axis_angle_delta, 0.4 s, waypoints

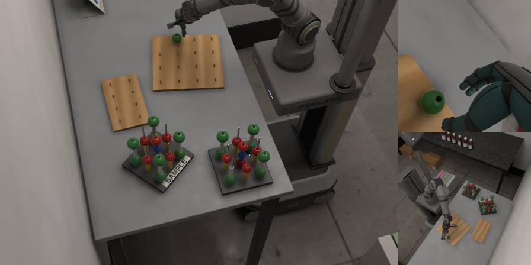R 405 -243 77, 0 0 -100, 0 -100 0, 47, tips 13 9 105, 18 69 105, 3 69 105. Base. Camera 718 1083 1484, -15 -52 -84, -96 27 1

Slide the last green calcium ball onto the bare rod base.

position: 1.8 0.1 -3.2; gripper: 4.7; thumb: 0.0 0.0 0.0; index: 0.0 0.0 0.0; middle: 0.0 0.0 0.0
base: 0.0 0.0 0.0
